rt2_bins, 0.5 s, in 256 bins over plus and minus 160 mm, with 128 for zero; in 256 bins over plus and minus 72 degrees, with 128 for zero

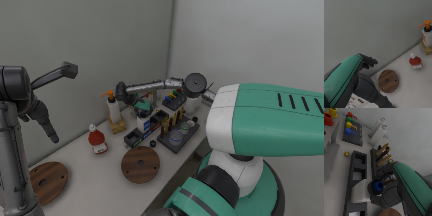R 539 -46 181, 0 0 -100, -44 -90 0, 32, tips 14 23 124, 24 71 125, 6 69 125, -10 43 56, -22 42 51. L 482 352 472, 0 -1 -100, -100 0 0, 96, tips 15 12 123, 21 -106 124, 4 -106 125, -13 -107 122, -28 -104 102. Base. Camera 97 348 800, 45 -57 -69, -74 -67 7

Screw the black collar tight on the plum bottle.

0 128 129 129 128 128 109 209 128 128 128 128 128 128 128 128 128 128 128 128 128 128 128 128 128 128 128 128 128 0 128 128 128 128 128 128 128 128 128 128 128 128 128 128 128 128 128 128
